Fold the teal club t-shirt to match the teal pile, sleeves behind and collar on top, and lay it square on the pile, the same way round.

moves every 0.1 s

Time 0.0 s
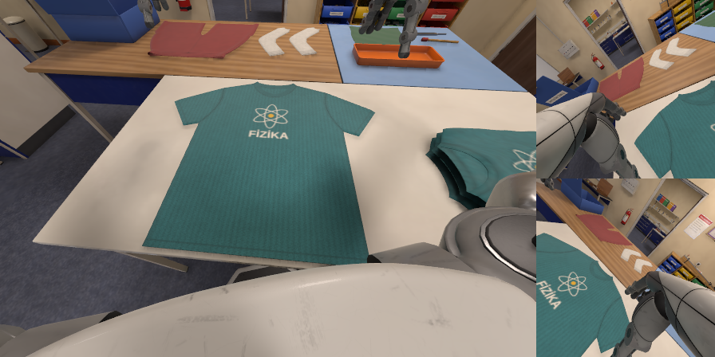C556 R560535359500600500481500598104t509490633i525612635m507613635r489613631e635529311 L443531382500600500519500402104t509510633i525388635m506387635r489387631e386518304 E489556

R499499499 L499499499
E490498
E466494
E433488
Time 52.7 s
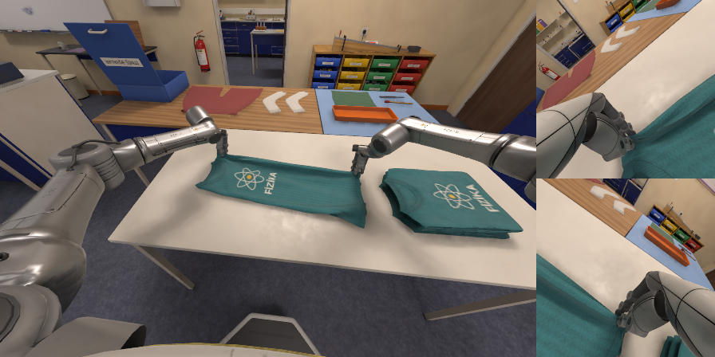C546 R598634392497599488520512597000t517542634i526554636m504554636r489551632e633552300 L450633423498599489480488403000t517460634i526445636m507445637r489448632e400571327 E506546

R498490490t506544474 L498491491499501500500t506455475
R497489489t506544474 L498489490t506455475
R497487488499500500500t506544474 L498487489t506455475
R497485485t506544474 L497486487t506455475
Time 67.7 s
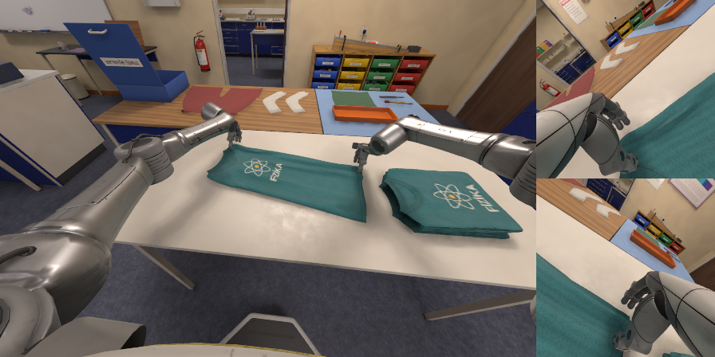C546 R605634403500600499528501596054t513516634i524586636m507586636r489587632e630554303 L461634445500600499472499404056t513485634i525413635m507412635r488412631e427573337 E506546

R499477499t498489500i500511500m500511500r500511500 L500476498t498511499i500489500m500489500r500489500
R500474498t499491500i500508500m500508500r500508500 L499474498t499508500
R499473497t499495500 L500472496i500496500
R498473496500501500500 L500473494500501500500
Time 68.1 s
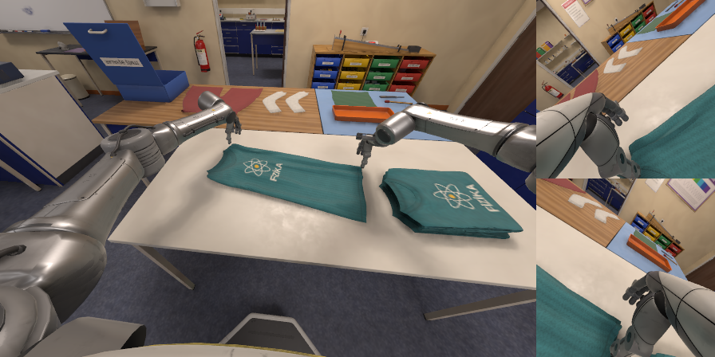C546 R605625403500600499528501596073t511506634i525595636m507596636r489596632e632548301 L461624445500600500472500404075t511494634i525404635m507404635r488403631e423567337 E506546

R497472493500503500500 L501473491500503500500
R495472489500505500500 L501472489500505500500
R493472487500506500500 L502472486500506500500
R493472485499507500500 L503472483500507500500
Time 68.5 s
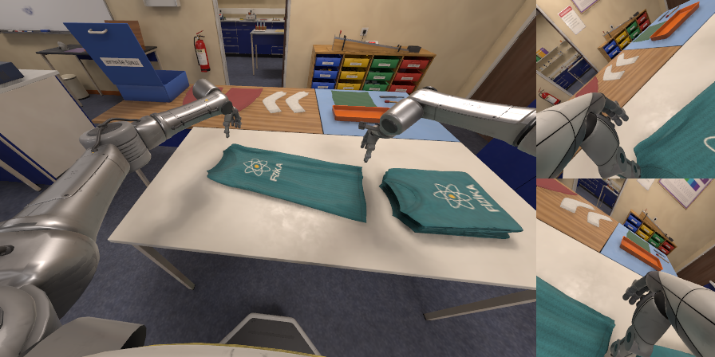C546 R603612398500600500536500593074t511505634i525596636m507596636r489596632e634541299 L462612440499600500465500406075t511495634i525403636m507403635r488403631e416563336 E506546

R492473484499508500500 L503473481499508499500
R492473482499508499500 L503474480499508499500e487487497
R492476483499508499500 L503476481500508500500e488486497
R493479485500507500500 L503480483500508500500
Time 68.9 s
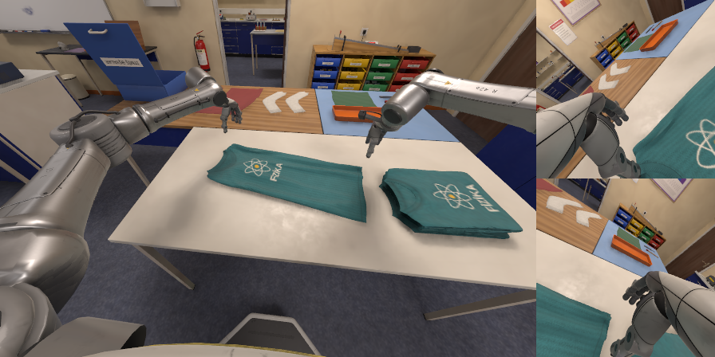C546 R600602392500600500547500588074t511505634i524596636m507596636r489596632e635534297 L464601433499600501454500411075t511495634i525403636m507403635r488403631e408557334 E506546

R494485487500506500500 L503484487499506499500
R495489491499504500500 L502489490499504499500
R498494495 L501494494499502500500
hold
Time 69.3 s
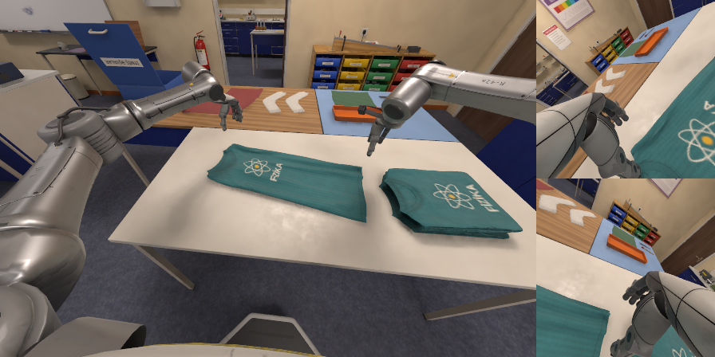C546 R599598389500600499551500586074t511505634i524596636m507596636r489596632e635531296 L465598430500600500449500414075t511495634i525403636m507403635r488403631e405555333 E506546

hold
hold
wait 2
L499499499
hold
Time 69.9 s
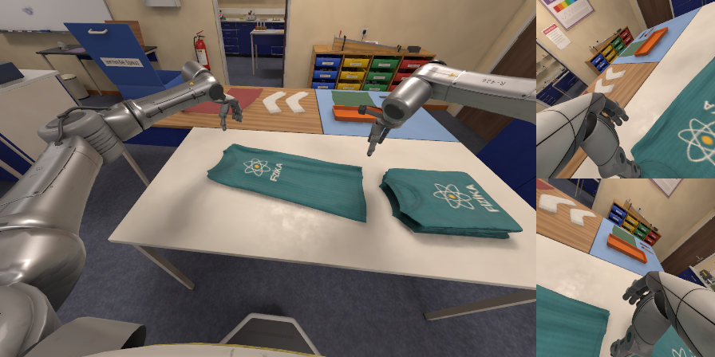C546 R599598389500600499551501586074t511505634i524596636m507596636r489596632e635531296 L465598430500600499450499414075t511495634i525403636m507403635r488403631e405555333 E506546

hold
L500499499
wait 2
B501503497
B504510486
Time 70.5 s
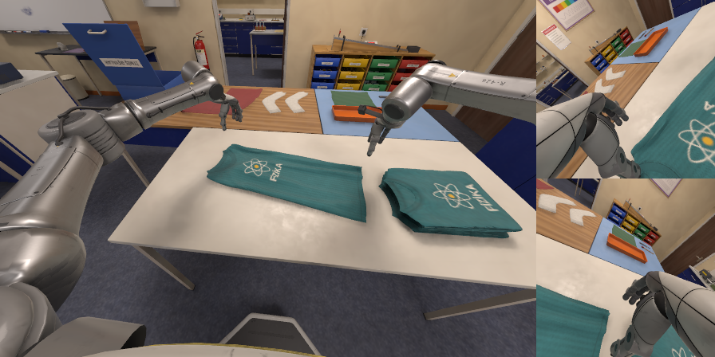C546 R598598389500600499551501586074t511505634i524596636m507596636r489596632e635531296 L464597430500600500450499414075t511495634i525403636m507403635r488403631e405555332 E506546

B508521471
B513533457
B517542445
R496499500 B520549436
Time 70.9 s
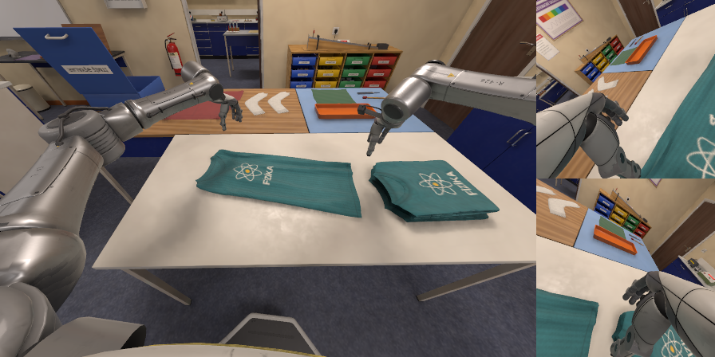C546 R598598389500600499551501586074t511505634i524596636m507596636r489596632e636531298 L464598430500600499450499414075t511495634i525403636m507403635r488403631e405555330 E506546

B522553430
B524555426
B524554427
B522551431
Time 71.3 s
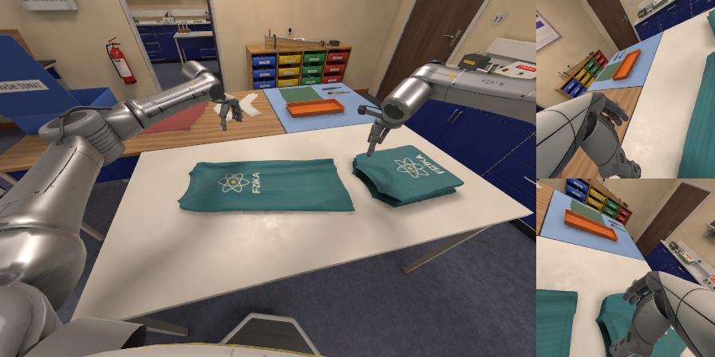C546 R599598389500600499551501586074t511505634i524596636m507596636r489596632e636531298 L465598430500600499449499414075t511495634i525403636m507403635r488403631e406555329 E506546

B519546439
B515539449
B511529462
B507517476
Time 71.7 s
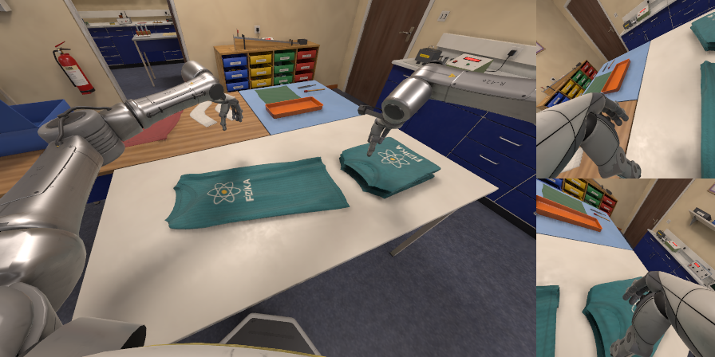C546 R599598389500600499551501586074t511505634i524596636m507596636r489596632e637531296 L465598430500600499450499414075t511495634i525403636m507403635r488403631e406555331 E506546

L502498498
hold
hold
hold
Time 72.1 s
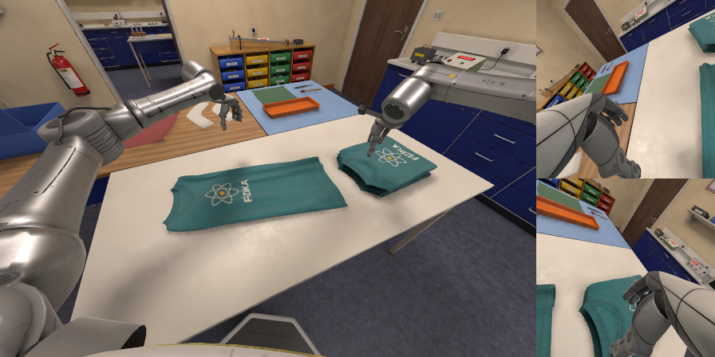C546 R598598389500600499551501586074t511505634i524596636m507596636r489596632e635531296 L465597430500600500449499414075t511495634i525403636m507403635r488403631e405555333 E506546

hold
hold
hold
hold
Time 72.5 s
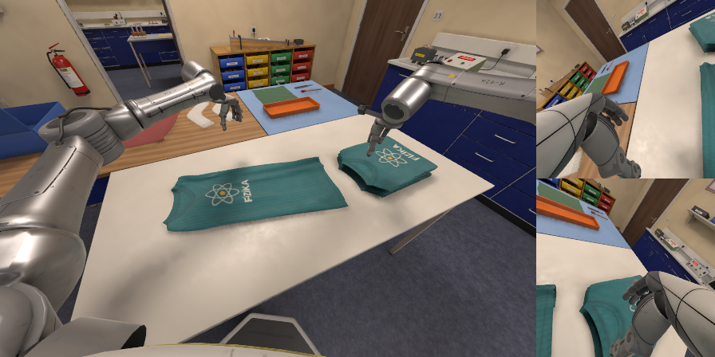C546 R598598389500600499551501586074t511505634i524596636m507596636r489596632e635531296 L465598430500600499450499414075t511495634i525403636m507403635r488403631e405555333 E506546

R496500497500501500500 L501500497500501500500
R491502495500502500500 L501502496500502500500
R486503494500503500500 L502504495500503500500
R483504492500504500500 L503504493500504500500
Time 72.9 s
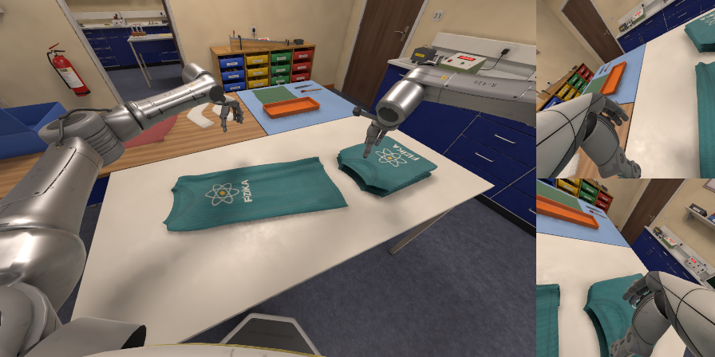C546 R594599387500600499554501584074t511505634i524596636m507596636r489596632e634531297 L466599429500600499447499415075t511495634i525403636m507403635r488403631e405555333 E506546

R479506490500505500500 L504505492500505500500
R475507488500506500500 L505507491500506500500
R471509487500506500500 L506509489500507500500
R467510486500507499500 L507510488500507499500
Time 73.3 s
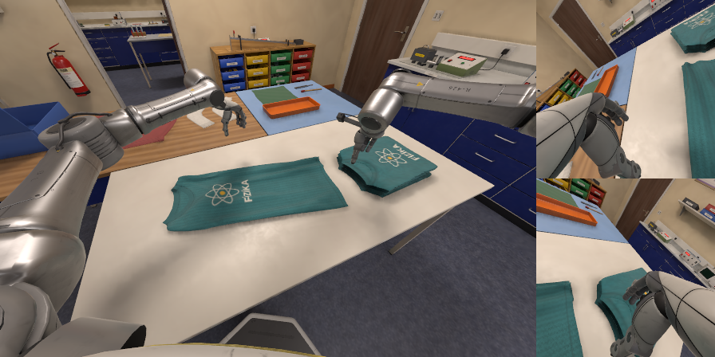C546 R583603382500600500561500579074t511505634i524596636m507596636r489596632e630532301 L468603425499600499439499421075t511495634i525403636m507403635r488403631e404557332 E506546

R464511485500508499500 L507510488500508499500
R463511484500509500500 L508511487500509500500
R463511483500509500500 L508512487500509500500
R463511483499508500500 L508512487500509500500
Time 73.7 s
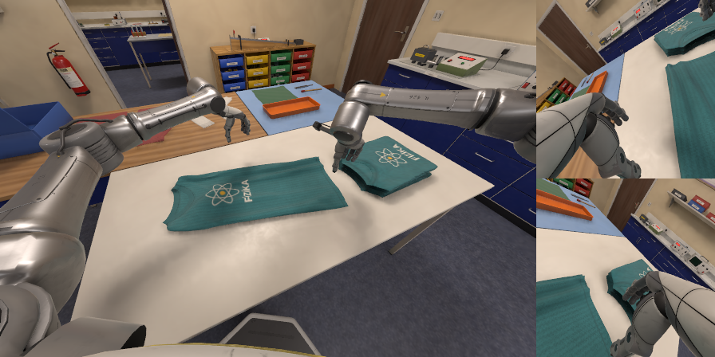C546 R570608377500600500570500572074t511505634i524596636m507596636r489596632e622535310 L471607421500600500430500428075t511495634i525403636m507403635r488403631e403560331 E506546

R462512483499508500500 L508511487500508500500
R462512483500509500500 L508512486500508500500
R463512483500509500500 L509511486500509499500
R463511484500509500500 L509511487500509499500
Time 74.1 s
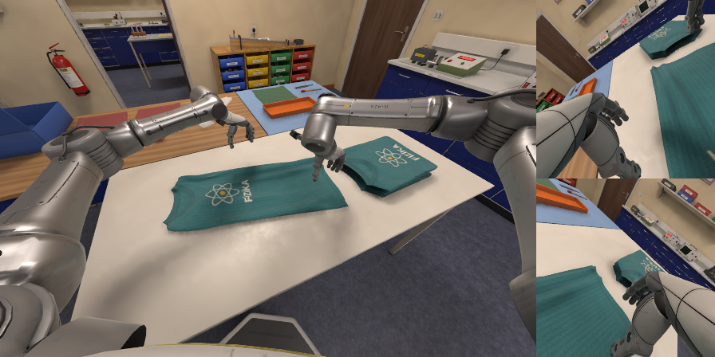C546 R554613370500600500578500562074t511505634i524596636m507596636r489596632e610539318 L475613415500600500422500438075t511495634i525403636m507403635r488403631e402564330 E506546

R463511484499508500500 L509511487500509500500
R463512483499508500500e463508517 L509512487500509500500
R463512483500509500500e458498516 L508511487500509500500
R463511483500509500500e453493515 L508511487500509500500
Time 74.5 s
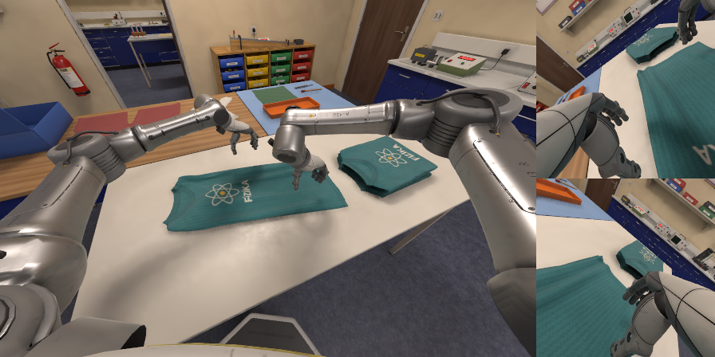C546 R536619362500600500587500550074t511505634i524596636m507596636r489596632e594541326 L479619410500600500413500450075t511495634i525403636m507403635r488403631e402566329 E506546

R463511483500508500500e453491512 L508511487500508500500
R464511484500508500500e453497510 L509511486500508500500
R464512483500509500500e456499507 L510512486499509500500
R464511483500509500500e457502505 L510511487500509500500
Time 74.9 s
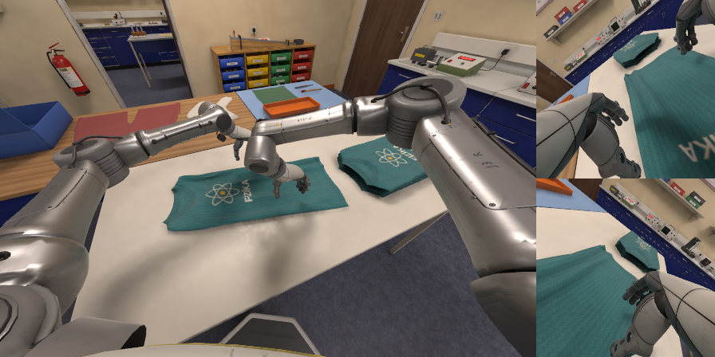C546 R520624356500600500593499538074t511505634i524596636m507596636r489597632e574538330 L483624405500600500408500462075t511495634i525403636m507403635r488403631e403569329 E506546

R465511484500508500500e456502503 L509511488500508500500
R468510485499508501500e462503501 L508510488500508500500
R471509486500507501500 L507509489500507500500
R475508488500506500500 L507507490500506500500
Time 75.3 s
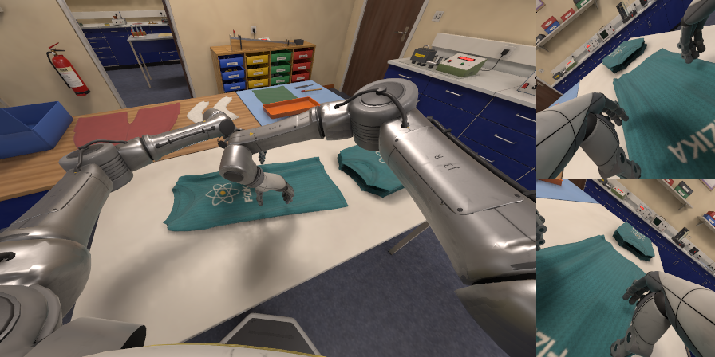C546 R507629350501600500596499527074t511505634i524596636m507596636r489597632e558540331 L486629400500600500404500472075t511495634i525403636m507403635r488403631e404572329 E506546

R479507490500505500500 L507506492500505500500
R483505491500504501500 L506505493500505500500
R487503493500503501500 L504503494500504500500
R491502494500502501500 L503502495
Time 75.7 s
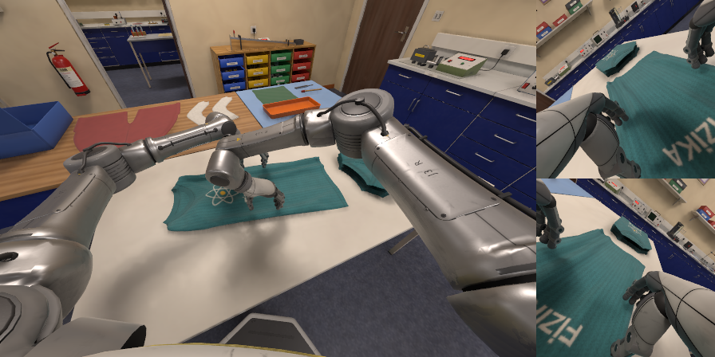C546 R500631347500600500598500521074t511505634i524596636m507596636r489597632e550544330 L488631398500600500402500479075t511495634i525403636m507403635r488403631e405574329 E506546

R495501497 L502501497500501500500
R499500498500500500500
hold
hold
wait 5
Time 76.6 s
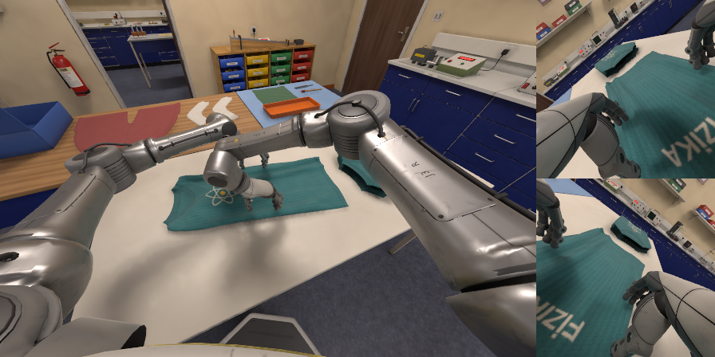C546 R499631346500600500598500521074t511505634i524596636m507596636r489597632e548545330 L488632398500600500402501479075t511495634i525403636m507403635r488403631e405574329 E506546

R501502500 L501501499
R501505500 L501504499
R501507501 L501507499
R501509501 L501509500500500501500
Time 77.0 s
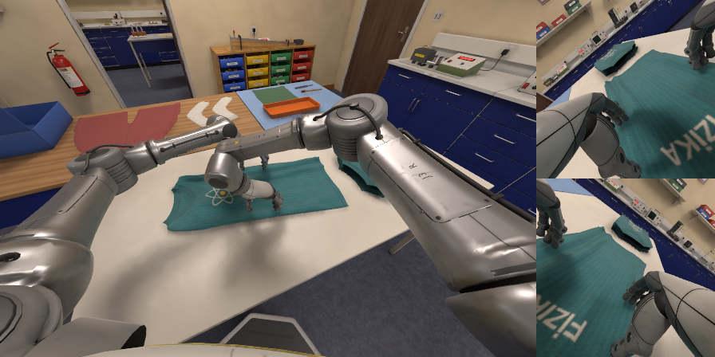C546 R499634347500600500598500521074t511505634i524596636m507596636r489597632e548546330 L488634398500600500402500479075t511495634i525403636m507403635r488403631e406575329 E506546

R501510501 L502509500
R501509501 L502509500
R501507501 L501507499500500500500
R501506501 L500505499
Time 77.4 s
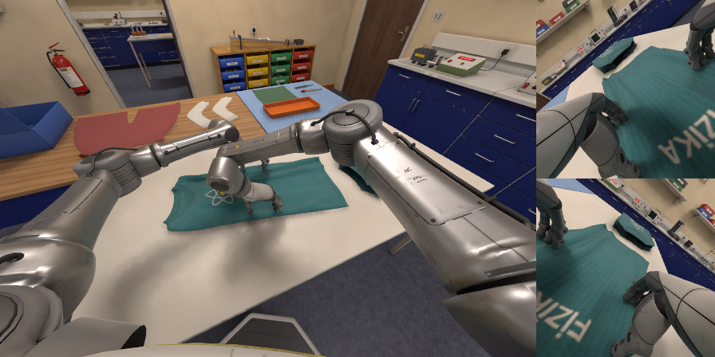C546 R499638348500600500598500521074t511505634i524596636m507596636r489596632e547549330 L488638398500600500402500479075t511495634i525403636m507403635r488403631e407577329 E506546

R501503500501500501500
hold
Rm500501500
Rr500501500
L501499499
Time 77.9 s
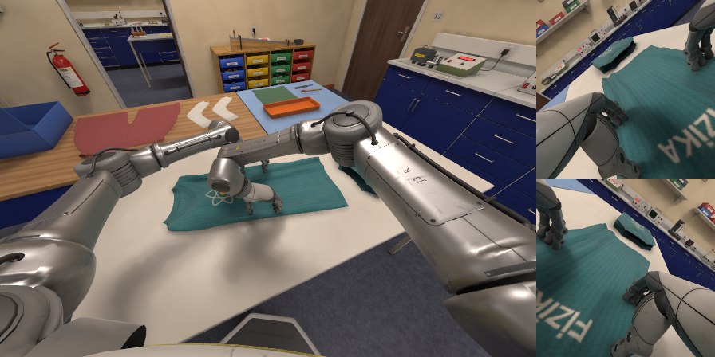C546 R499639348500600500598500521074t511505634i524596636m507596636r489597632e547549330 L488638398500600500402500479075t511495634i525403636m507403635r488403631e407578329 E506546

R500500499 L501501499
R501501499 L501502499
R501501499 L501503499
L501502499
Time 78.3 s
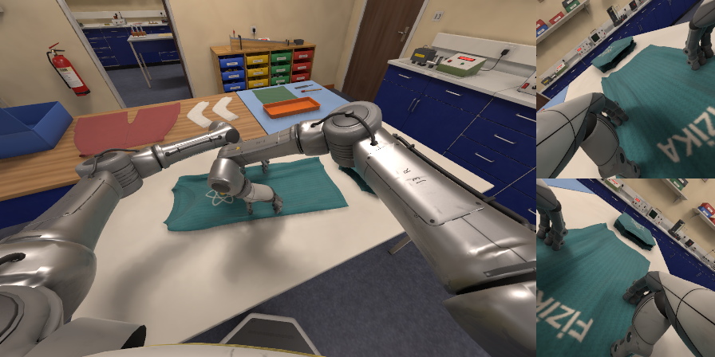C546 R499639348500600500598500521074t511505634i524596636m507597636r489597631e547550330 L488640399500600500402500479075t511495634i525403636m507403635r488403631e408578329 E506546

R501501499m500500499 L500502498
Rr500500499 L500502498
hold
R500500499
R500501499 L501502499
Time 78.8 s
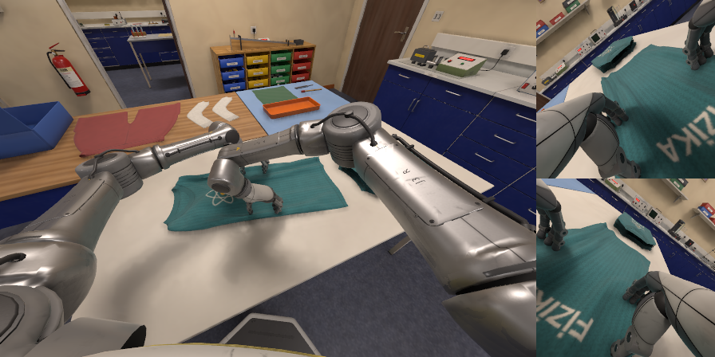C546 R499639348500600500598500521074t511506634i524596636m507597635r489597631e547550330 L488640399500600500402500479076t511495634i525403636m507403635r488403631e407579329 E506546

Rm500500501 Li500501500
Rr499499501 L500503498m499500501
R501500499r500499501
R501501499 Lt500499499
hold
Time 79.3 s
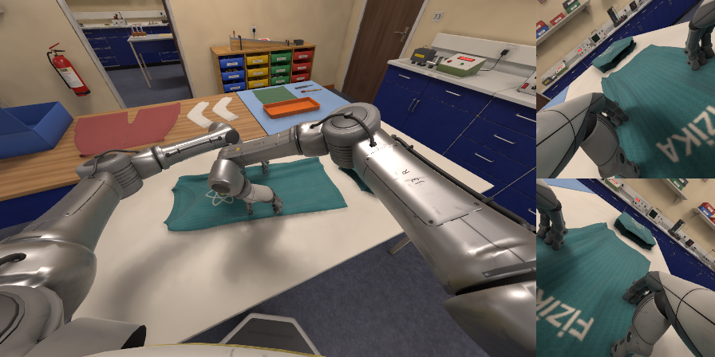C546 R499640348500600500598500521074t511506634i524596636m507597635r489597631e547550330 L488640399500600500402500479075t511495634i525404636m506404635r488403631e407579329 E506546

R501501499 Lm500500501
Ri500501500
Rt500499500 L501503499
Ri501501500 Lt500500501
hold
Rm499500500
Ri500501499 Lt500499500i500500499
Rr500501500
Rr499500500 Li500501500
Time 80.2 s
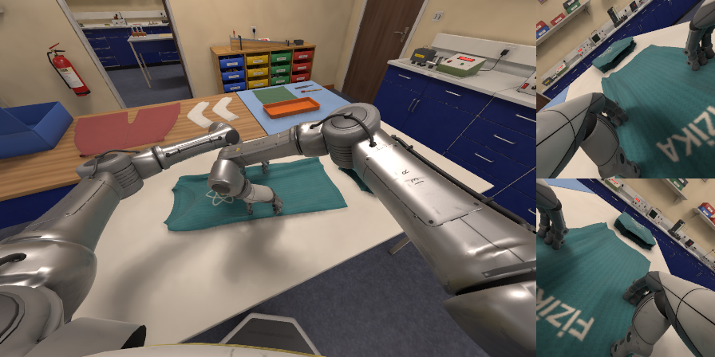C546 R499640348500600500598500521075t511506634i525597635m506596635r489597631e547551330 L488640399501600500402501479075t511495634i525404635m507404636r488403631e408579329 E506546

R501501499t501503500i500496500m500496500r500496500 Lt501497500i500504501m500504500r500504500
Rt501505500i500493501m500495500r500495500 Lt501495500i500507501m500505500r500505500
Ri500493501r500495500 Lt501495500i500506500r500505500
Rt501505500i500494500m500495500r500495500 Lt501495500m500505500r500505500
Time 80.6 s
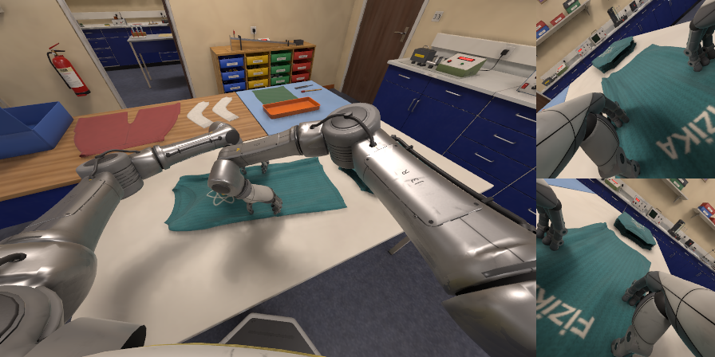C546 R499640348500600500598500521066t512509634i525591636m506592635r488592631e547551330 L488640399501600500402501479067t512492634i525409635m507408635r488408631e408579329 E506546

R500502499t501505500i500495500m500495500r500495500 Lt501495500i500505500m500505500r500505500
Ri500495500m500495500r500495500 Lt501495500i500505500m500505500r500505500
R501501499t501505500i500495500m500496500r500495500 Lt501495500i500505500m500505500r500505500
Rt501505500i500495500m500496500r500495500 Lt501495500i500505500m500505500r500505500
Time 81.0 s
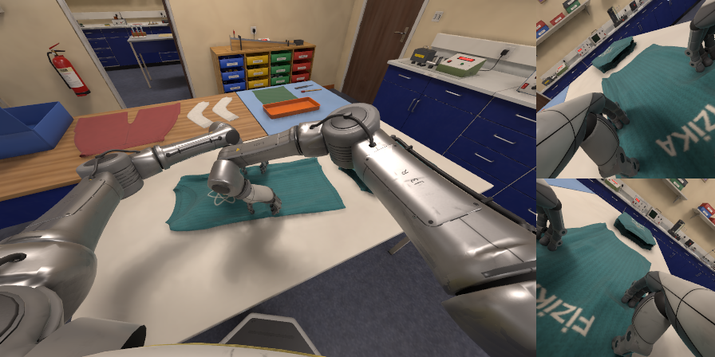C546 R499640348500600500598500521057t512513634i525586635m506587635r489586631e547551330 L488640399500600500402500479059t512488634i525413635m507413635r489414631e408579329 E506546

Rt501505500i500495500m500496501r500495500 Lt501495500i500505500m500505500r500505500
Rt501505500i500495500m500496501r500495500 Lt501495500i500505500m500505500r500505500
Ri500495500m500496500r500495500 Lt501495500i500505500m500504500r500505500
Rt501504500i500495500m500495500r500495500 Lt501495500i500505500m500504500r500505500
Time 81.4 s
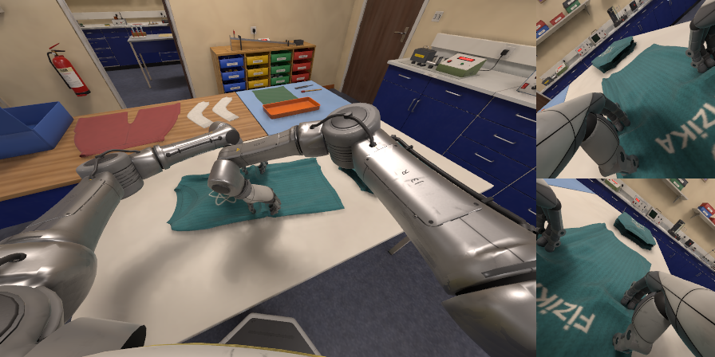C546 R499640348500600500598500521049t513517634i525582635m506582635r489581632e547551330 L488640399500600500402500479050t513484634i525418635m507418635r489420631e408579329 E506546

Rt501504500i500495500m500495500r500495500 Li500505500m500504500r500505500
Rt501505500i500495500m500496500r500495500 Lt501495500i500505500m500504500r500505500
Ri500495500m500496500r500495500 Li500505500m500504500r500505500
Rt501505500i500495500m500496500r500494500 Lt501496500i500505500m500504500r500505500
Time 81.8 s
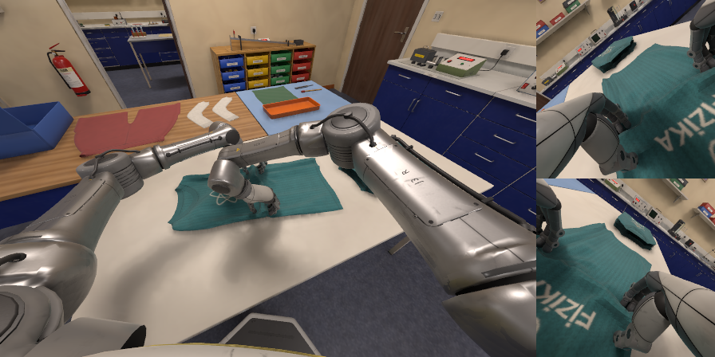C546 R499640348500600500598500521040t514520634i525576636m506576635r489575632e547551330 L488640399500600500402500479042t514480634i525423635m507423635r489427632e408579329 E506546

Ri500495500m500496500r500494500 Lt501496500i500505500m500504500r500505500
Rt501505500i500494500m500496500r500494500 Lt501496500i500505500m500504500r500505500
R500501500t501505500i500494500m500496501r500494500 Lt501495500i500505500m500504500r500506500
Rt501505500i500494500m500496501r500494500 Li500505500m500504501r500506500
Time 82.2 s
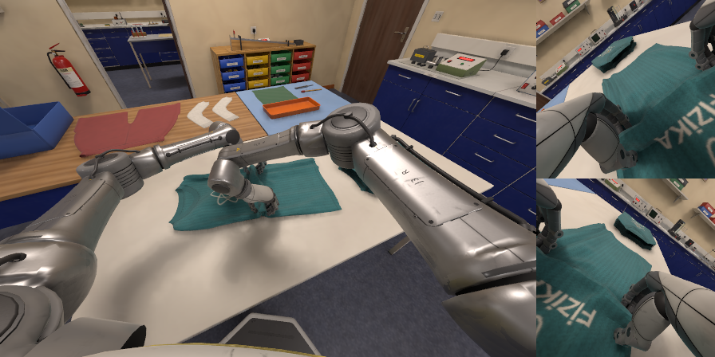C546 R499640349500600500598500521030t514524634i525570636m506571635r489568632e547551330 L488640399500600500402500479033t514477634i525428635m507428635r489433632e408579329 E506546

Rt501505500i500494499m500496500r500494500 Lt501495500i500505500m500504501r500506500
Rt501505500i500494500m500495500r500494499 Lt501495500i500505500m500504500r500506500
R501502499t501505500i500494500m500495500r500494499 Lt501495500i500505500m500505500r500506500
Rt501506500i500495500m500496500r500494500 Lt501495500i500505500m500505500r500506500
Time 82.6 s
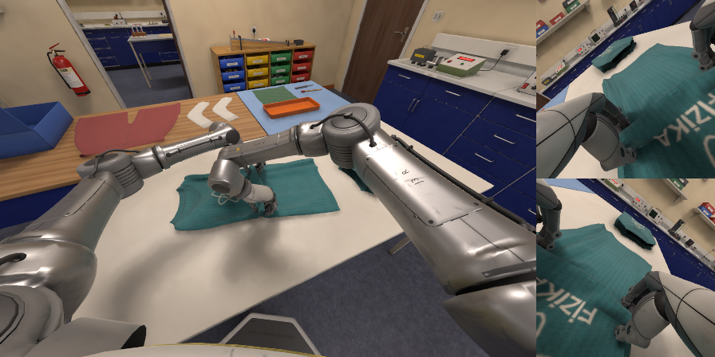C546 R499640349500600500598500521020t515528634i525564636m506565635r489561631e547551330 L488640399500600500402500479024t515473634i525434635m507433635r489441632e408579329 E506546

Rt501506500i500494500m500496500r500495500 Lt501495500i500505500m500504500r500506499
Rt501507500i500494500m500496501r500495500 Lt501494500i500505500m500505500r500506499
Rt501507500i500494500m500496501r500494499 Lt501494500i500505500m500504500r500506500
Rt501508499i500493499m500495500r500494500 Lt501493500i500506500m500504500r500504500
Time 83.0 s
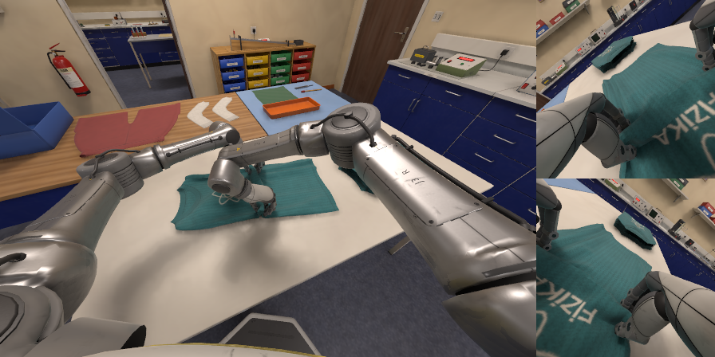C546 R499640349500600500598500521011t515532635i525558636m506560636r489555632e547551330 L488640399500600500402500479016t515470635i525439636m507438635r489447632e408579329 E506546

Rt501504499i500492498m500494499 Lt501492500i500506500m500505500
R501501499m500494499 Lt501497499i500507499m500505500
Rm500495500r500498499 Li499508498m500505500
R500502499m500495500 Li499505499m500506500
